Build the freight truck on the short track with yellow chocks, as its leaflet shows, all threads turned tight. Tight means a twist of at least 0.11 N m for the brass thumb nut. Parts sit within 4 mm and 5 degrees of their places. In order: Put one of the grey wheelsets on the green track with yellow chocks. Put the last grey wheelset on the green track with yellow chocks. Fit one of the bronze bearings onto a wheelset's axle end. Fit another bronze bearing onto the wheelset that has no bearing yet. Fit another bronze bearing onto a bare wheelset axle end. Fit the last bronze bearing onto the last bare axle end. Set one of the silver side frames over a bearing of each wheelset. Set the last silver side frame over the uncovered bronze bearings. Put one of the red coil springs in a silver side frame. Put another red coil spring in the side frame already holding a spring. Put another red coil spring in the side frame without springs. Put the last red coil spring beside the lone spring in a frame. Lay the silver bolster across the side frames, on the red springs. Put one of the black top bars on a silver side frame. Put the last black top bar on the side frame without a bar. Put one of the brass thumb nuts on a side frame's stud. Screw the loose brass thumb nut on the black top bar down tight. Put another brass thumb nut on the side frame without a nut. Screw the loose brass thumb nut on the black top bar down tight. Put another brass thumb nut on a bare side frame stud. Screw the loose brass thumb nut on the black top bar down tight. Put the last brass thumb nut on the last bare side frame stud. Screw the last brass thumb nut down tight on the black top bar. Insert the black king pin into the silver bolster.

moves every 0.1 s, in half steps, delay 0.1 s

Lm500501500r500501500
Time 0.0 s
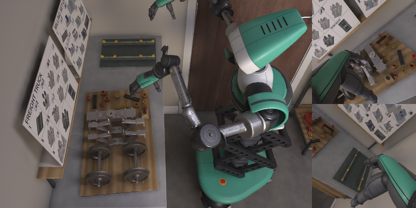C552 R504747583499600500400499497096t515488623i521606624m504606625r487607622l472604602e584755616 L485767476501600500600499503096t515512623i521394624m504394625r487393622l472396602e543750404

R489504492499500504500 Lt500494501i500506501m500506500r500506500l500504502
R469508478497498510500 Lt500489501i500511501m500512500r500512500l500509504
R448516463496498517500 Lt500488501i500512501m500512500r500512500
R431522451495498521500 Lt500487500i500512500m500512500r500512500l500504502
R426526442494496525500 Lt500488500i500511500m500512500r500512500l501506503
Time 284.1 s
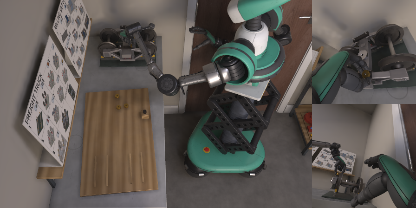C552 R549802602404515475480404521096t515488623i521606624m504606625r487607622l472604602e681800608 L463789576500600500532500405015t518468624i523437625m505440624r490460563l479461557e511770486

L502500501501552498500t498476491i498514496m500510496
L502500501500552500500t497473489i498516495m500511495r500500497l500500498
L502500501500550500500t497470487i498518493m500513494r500500497l500500498
L503500500500538500500t496470487l500500498
L503500500500526500500r500499498l500499498
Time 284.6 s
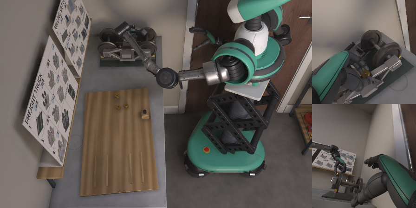C552 R549802602404515475480404522096t515488623i521606624m504606625r487607622l472604602e681800608 L463789576501600500483501401013t521467624i524438625m504441624r491460559l479460553e510766495

L500498500500494500500t494471487
L500498500
Lt493471487i497516494r499499499l500499499
hold
hold
L500500500500468500500t492474489i497513495m501511495r500499499l500499499
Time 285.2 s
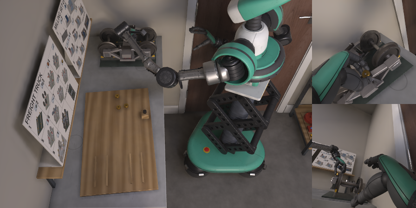C552 R549802602404515475480404521096t515488623i521606624m504606625r487607622l472604602e681800608 L463789576501600500486500401013t520467624i525439625m504441624r490459557l478459551e510767495

L500498500500440500500t490480492i497510496m502508496
L500498500500456500500t490485494i497508497m502506497r500499499
Lt494488496i498506498m501506498r500499499
Lt497490497i498505498m500506498
Lt498491498i499505499m500504499
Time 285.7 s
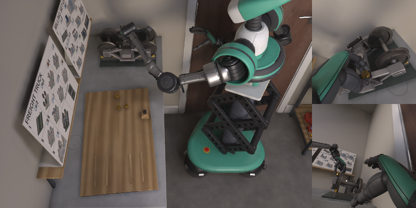C552 R549802602404514475480404521096t515488623i521606624m504606625r487607622l472604602e681800608 L463789577501600500516500401016t513469624i524438625m506438625r490457556l478458551e511769489

Lt498493498i499503499m500503499
Lt499497499i500501500m500501500
Lt499500500i500499500m500499500
Lt499501500i500499500
Lt499502500i500498500m500498500
Li500498500m500497500
Lt500505500i500494500m500493500r500501502l500501501
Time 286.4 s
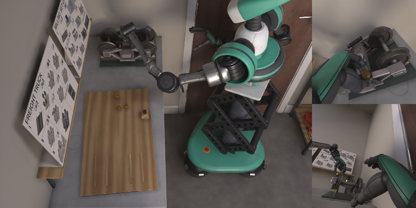C552 R549802602404515475480404522096t515488623i521606624m504606625r487607622l472604602e681800608 L463789577501600500515500401021t513472624i524436625m506437625r490457555l478458550e511769489

Lt501505500r500503503l501503503
Lr500501505l500501504
Lt501501500m500498500r500501504l501502504
L500496500t501500500i499499500r500500506l500501505
L501478498
